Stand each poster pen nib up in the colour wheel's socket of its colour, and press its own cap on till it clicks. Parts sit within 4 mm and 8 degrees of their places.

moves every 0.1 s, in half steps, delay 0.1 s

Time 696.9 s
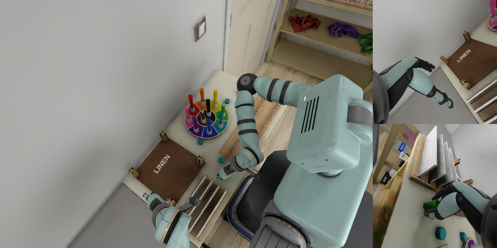C561 R518728304494599513409500459014t513521605i513557606m505537562e545666381 L463669267500600500581500442081t513510603i518411604m503410605e492644182

Rt500506500i500494500
Rt500505500i500494500
Rt500506500i501493500
Rt500505498i501495498
R503496501t500509497i501492497m500500498
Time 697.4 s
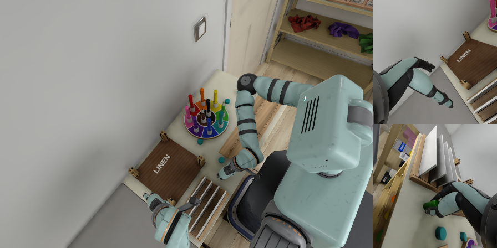C561 R518728304494599513409500459007t513525606i513552606m505537562e545666381 L463669267500600500581500442081t513510603i518411604m503410605e492644182

R503490501m500500497
R503474501500502500500t501508498i501493498
R502456504500506500500m500500497
R504434512500516500500
R503416523500526500500
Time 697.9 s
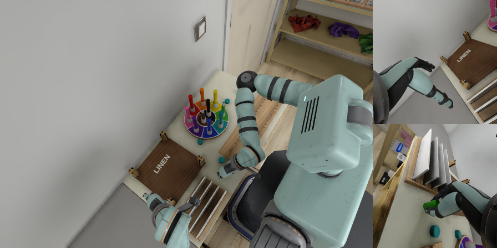C561 R518719305495599513406500465006t513526605i513552606m505537558e544660381 L463669267500600500581500442081t513510603i518411604m503410605e492644182

R504412537500532500500m500500497e499420512
R503414548500536500500
R505420561500538500500
R506428570500538500500
R506438579502540499500
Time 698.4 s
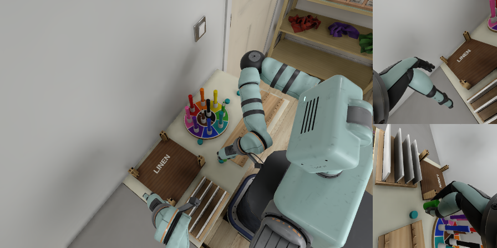C561 R518699318499599513400500494006t513526605i513552606m505537555e547641386 L463669267500600500581500442081t513510603i518411604m503410605e492644182

R506448588502540499500
R506458592500538500500
R506468596502540499500
R507476598502540499500
R507482598502538499500
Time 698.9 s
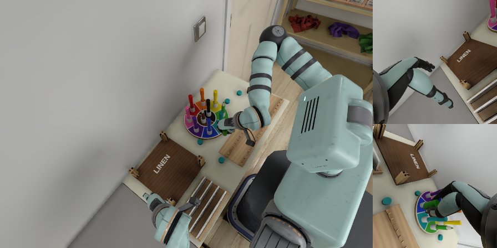C561 R520687345505599512406500534006t513526605i513552606m505537555e567625399 L463669267500600500581500442081t513510603i518411604m503410605e492644182

R506488601502538499500
R507494603503540501500
R506498601501540502500
R506502599500538500500
R508510591502534499500
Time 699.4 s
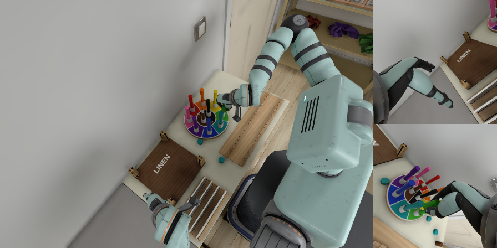C561 R521686370508599510422500563006t513526605i513552606m505537555e581624406 L463669267500600500581500442081t513510603i518411604m503410605e492644182

R507516580502530499500
R505524552502522499500
R503526523501512502500
R502516508501504502500
hold
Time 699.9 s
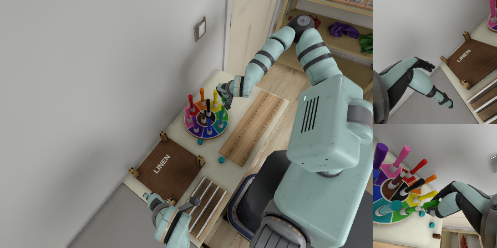C561 R521692385511599508437500577006t513526605i513552606m505537555e588628409 L463669267500600500581500442081t513510603i518411604m503410605e492644182

hold
hold
hold
R501508497504500498500t501511496i502489496m500501499
R502518495507500496500t501513496i502488496m500501498
R503524496
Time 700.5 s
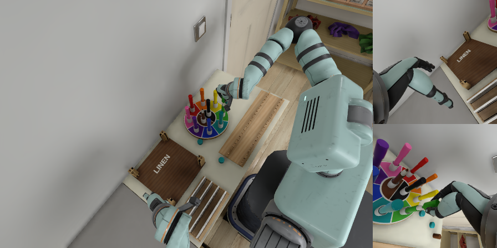C561 R521694384512599511437499577006t513526604i513552605m505538554e585629409 L464669267500600500581500442081t513510603i518411604m503410605e492644182

R502528499
R502526499
R504524500
R504524500
R502522499
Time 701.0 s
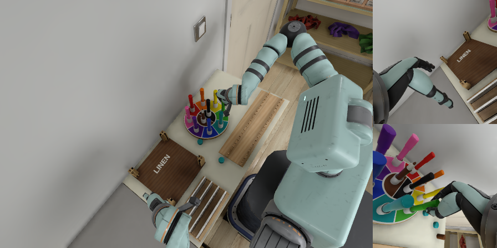C561 R521702384512599512437499577006t513526604i513551605m505538553e583633409 L464669267500600500581500442081t513510603i518411604m503410605e492644182

R502522499499500498500
R503522501
R505520502
hold
hold
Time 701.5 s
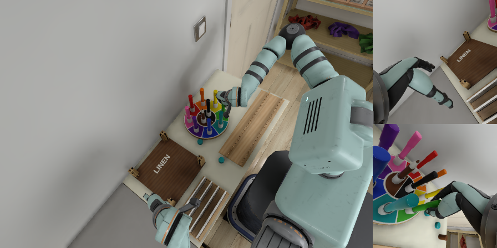C561 R521703384512598512436498577007t512525605i514550605m505539551e582635409 L464669267500600500581500442081t513510603i518411604m503410605e492644182

R504518503
hold
hold
hold
hold
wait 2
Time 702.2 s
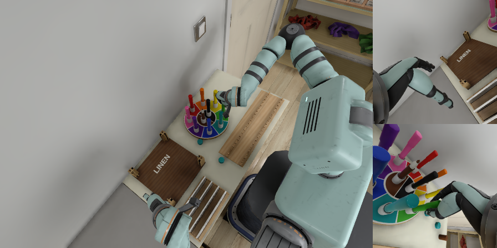C561 R521704384513598512436499577008t511523605i514549605m505539551e582635409 L464669267500600500581500442081t513510603i518411604m503410605e492644182

hold
hold
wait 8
R505502502t501508498i500495498m500500501
R505492502t500499500i500499500
R503490501i500501500
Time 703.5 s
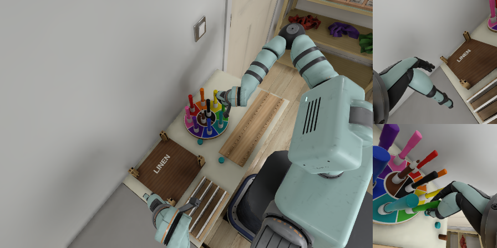C561 R521703384513598511436500577008t511523605i513549605m505539552e583635409 L463669267500600500581500442081t513510603i518411604m503410605e492644182

R504490500t500498500i500501500
R511478503t500498500i500502500
R518468513t500498500i500503500
R538472532500504500500t501494499i500510500m500498503
R557484551500508500500t501491499i499513500m500498506
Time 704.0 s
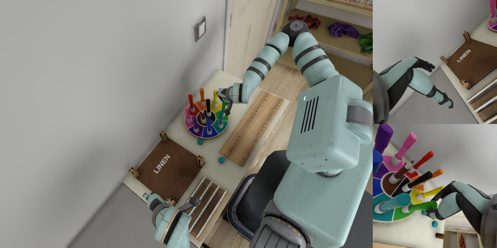C561 R524698387513598512437499577013t511520605i513553605m505539552e590631410 L464669267500600500581500442081t513510603i518411604m503410605e492644182

R567500562498516501500t501493500m500498507
R570514567499524503500i500506500m500499506
R570524567498530501500t501499500i500503500m500500505
R569530565500536500500
R568536563500538500500
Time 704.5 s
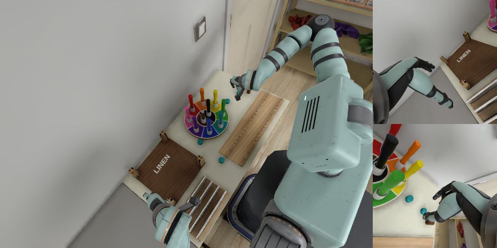C561 R542701404513599507455500589026t512512604i513565605m505536561e611632412 L464669267500600500581500442081t513510603i518411604m503410605e492644182

R566542560498536501500
R562548555499530503500
R554552550501524502500
R539546534502516499500
R520534516
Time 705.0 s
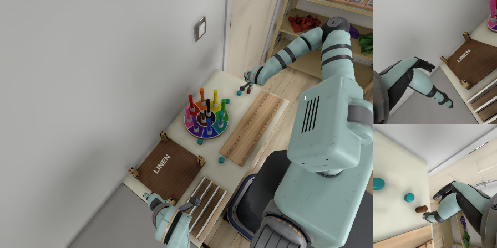C561 R558715420514599502482500598026t513512604i513566605m505536562e621636412 L464669267500600500581500442081t513510603i518411604m503410605e492644182

R507518505500502500500
hold
hold
hold
hold
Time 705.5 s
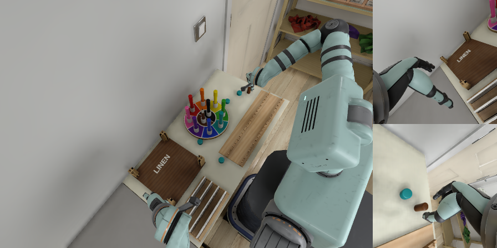C561 R560718421514599502484500599026t513512604i513566605m505536562e621637412 L464669267500600500581500442081t513510603i518411604m503410605e492644182

hold
R499532498t500506500i500495500
R498560496
R501546497
R502520499t500504500i500496500
Rt500504500i500496500
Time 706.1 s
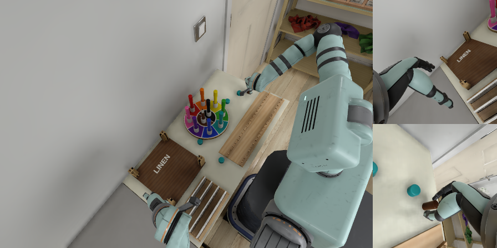C561 R559728421514599502484500599018t513518604i513561605m505536562e617643413 L463669267500600499581500442081t513510603i518411604m503410605e492644182

R504498498i500496500
Rt500504500i500496500
Rt500504500i500496500
Rt500504500i500496500
Rt500504500i500496500
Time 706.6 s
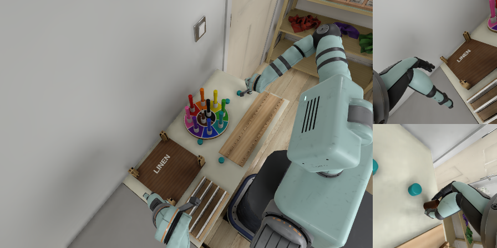C561 R559728421514599502484500599011t513522604i513556605m505536562e617643413 L464669267500600500581500442081t513510603i518411604m503410605e492644182

R502496499t500504500i500496500
R502490499t499500500i500499500
R499472498t500504499i500496499m500500499
R496452497t501506498i501494498m500500497
R488428491501498502500
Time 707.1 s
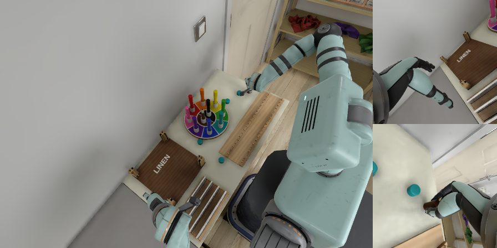C561 R559726421514599502484500599007t513525605i513553605m505536562e618641413 L464669267500600499581500442081t513510603i518411604m503410605e492644182

R480408484500496500500t501507498i501493498m500500497
R468404474500494500500m500500497e490464494
R457408466500492500500e476464497
R445418461500492500500m500500497
R435430455499490498500
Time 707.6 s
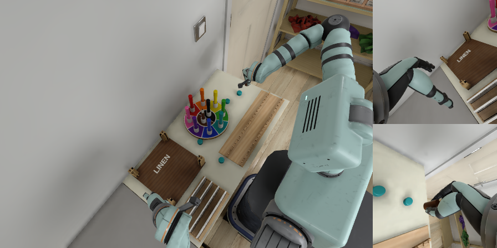C561 R550701414513599503479500598006t513526604i513552605m506537557e615630411 L464669267500600499581500442081t513510603i518411604m503410605e492644182

R428442450499490498500
R423452446500490500500m500501498
R420464441501490502500
R418474440500488500500
R415480439498488501500
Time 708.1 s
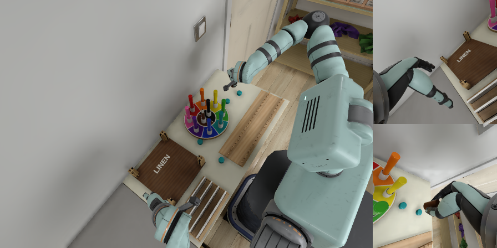C561 R531688401513599505470500595006t513526604i513552605m506538554e597626410 L464669267500600499581500442081t513510603i518411604m503410605e492644182

R415486439499490503500
R418494440501490502500
R418500440500492500500
R421508442498494501500
R431514451499494503500
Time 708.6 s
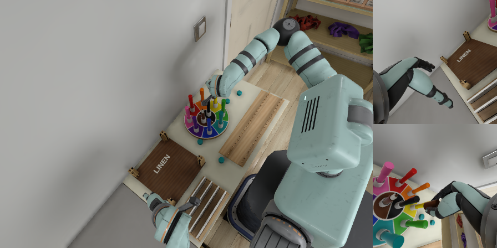C561 R505686382514599506461500592006t513526604i513552605m506538554e566625399 L463669267500600499581500442081t513510603i518411604m503410605e492644182

R456524469
R481530485
R496518497
R501504502
hold
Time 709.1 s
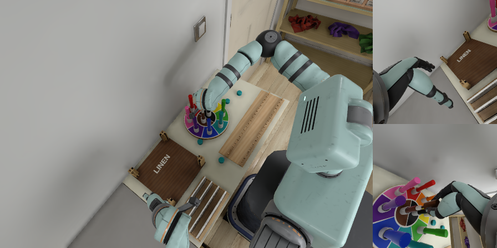C561 R496692376513599506459500591006t513526604i513552605m506538554e559629395 L463669267500600500581500442081t513510603i518411604m503410605e492644182

hold
hold
R505508502496500505500t501510497i502490497
R505518502492500506500t501512497i502489497
R504524503m500500499
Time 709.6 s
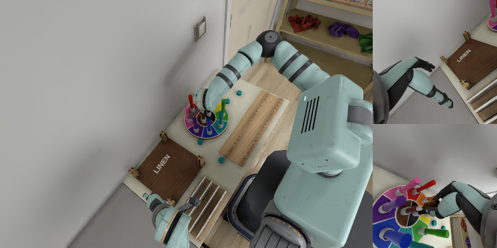C561 R496693376512599504459501591006t513526604i513552605m506538554e560630396 L463669267500600500581500442081t513510603i518411604m503410605e492644182

R503530501498500501500
R502528499i502488496
R504524498
R504522500
R504522503e496526502
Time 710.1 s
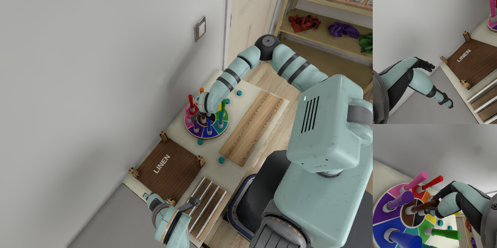C561 R496702376510599502459502591006t513527604i514552605m506538553e559636397 L463669267500600500581500442081t513510603i518411604m503410605e492644182

R504524503
R503522501
R503522501
hold
hold
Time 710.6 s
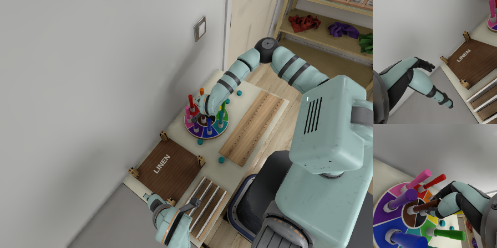C561 R496703376509600503459502591007t513525605i514550605m506539551e559638397 L464669267500600500581500442081t513510603i518411604m503410605e492644182

hold
R505504502499500498500t500511497i500494498m500500502
R504492500t500504499i500498499m500500501
R503490501t500499500i500501500
R504490500t500498500
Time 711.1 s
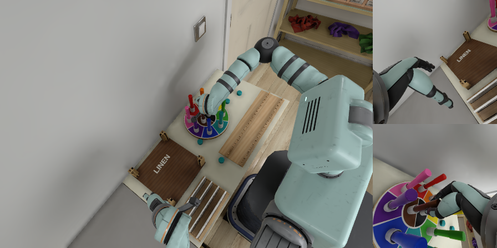C561 R496703376510599502459503591008t513523605i514550604m506539552e559638397 L463669267500600499581500442081t513510603i518411604m503410605e492644182

R506478499t500498500i500501500
R507462496t500498500i500502500
R510444490t500495499i500506500m500499502
R518432483t500491500i499513501m500498506
R525432475t500487500i499517501m500498506
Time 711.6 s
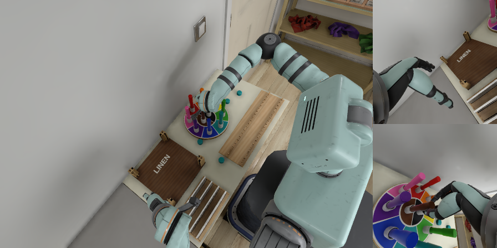C561 R497694375510599502459502591015t513519605i514555605m506538553e561629397 L463669267500600500581500442081t513510603i518411604m503410605e492644182

R531438470t500485500i499518501m500499506
R529454473t500490500m500500505
R521470480m500500504
R512484489
hold
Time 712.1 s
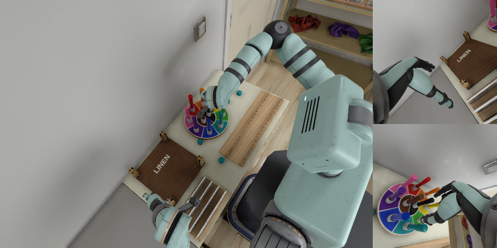C561 R504682368510599502459502591039t512504605i513575606m506536561e563620395 L464669267500600500581500442081t513510603i518411604m503410605e492644182

hold
hold
hold
hold
hold
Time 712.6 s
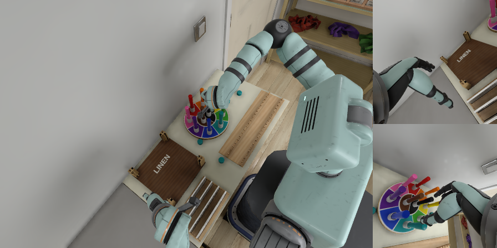C561 R504681368510599502459503591040t512503605i513575606m506536562e563619395 L463669267500600500581500442081t513510603i518411604m503410605e492644182

hold
hold
hold
hold
hold
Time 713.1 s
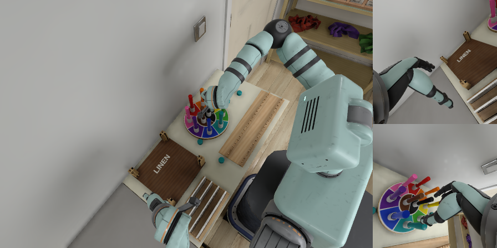C561 R504681368510599502459503591040t512503605i513575606m506536562e563619395 L463669267500600500581500442081t513510603i518411604m503410605e492644182

hold
hold
hold
hold
hold
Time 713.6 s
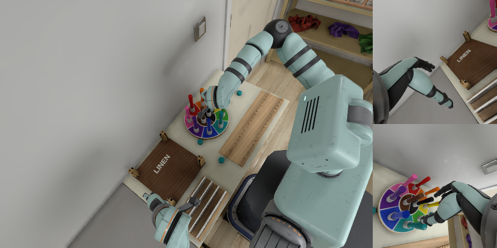C561 R504681368510599502459503591040t512503605i513575606m506536562e563619395 L463669267500600500581500442081t513510603i518411604m503410605e492644182

hold
hold
hold
hold
hold
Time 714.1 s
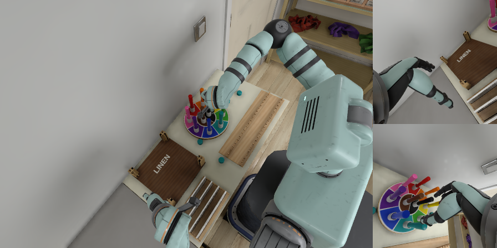C561 R504681368510599502459503591040t512503605i513575606m506536562e563619395 L463669267500600500581500442081t513510603i518411604m503410605e492644182

done
